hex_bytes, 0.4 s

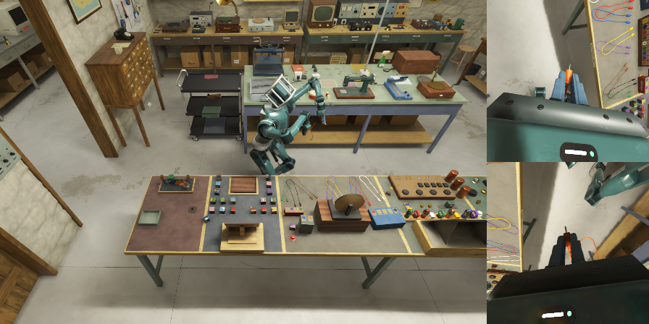R 494 1377 1718, 13 98 12, -52 -3 85, 11. L 681 1346 1829, 28 90 -34, -44 -19 -88, 11. Base. Camera 2500, -1 71 71, 100 2 0

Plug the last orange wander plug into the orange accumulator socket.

800800800800800800FFF800800800800800800FFFC4A92E57C
